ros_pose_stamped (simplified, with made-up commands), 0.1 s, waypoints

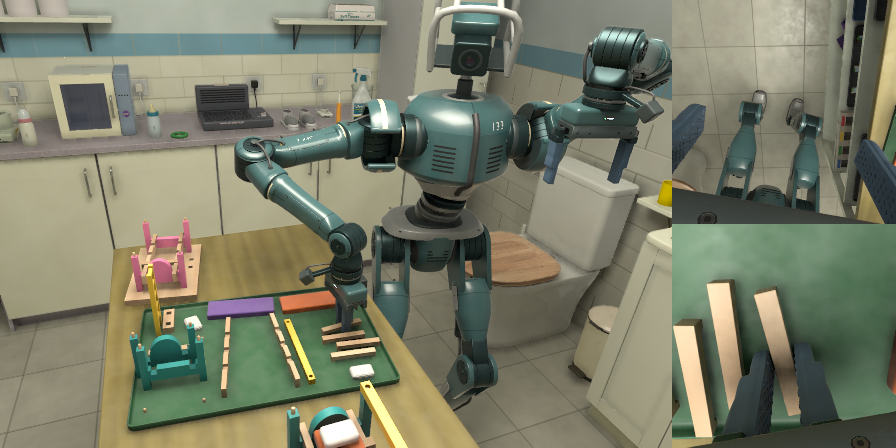R 371 -327 19, 0 0 -100, -94 -34 0, 17. L 477 62 406, 0 0 -100, 0 -100 0, 110. Base. Camera 1202 -458 691, -88 11 -45, 11 99 4
right_pose: {position: {x: 0.3709, y: -0.3272, z: 0.0194}, orientation: {x: -0.817, y: 0.576, z: 0.000, w: 0.000}}
right_gripper: {position: 0.0171}
left_pose: {position: {x: 0.4766, y: 0.0617, z: 0.4057}, orientation: {x: 1.000, y: 0.000, z: 0.000, w: 0.000}}
left_gripper: {position: 0.1100}
base: {forward: 0.0000, left: 0.0000, turn_left: 0.000}

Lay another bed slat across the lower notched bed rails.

right_pose: {position: {x: 0.3709, y: -0.3272, z: 0.0204}, orientation: {x: -0.816, y: 0.579, z: 0.002, w: 0.000}}
right_gripper: {position: 0.0093}
left_pose: {position: {x: 0.4770, y: 0.0620, z: 0.4059}, orientation: {x: 1.000, y: 0.000, z: 0.000, w: 0.000}}
base: {forward: 0.0004, left: 0.0001, turn_left: 0.000}
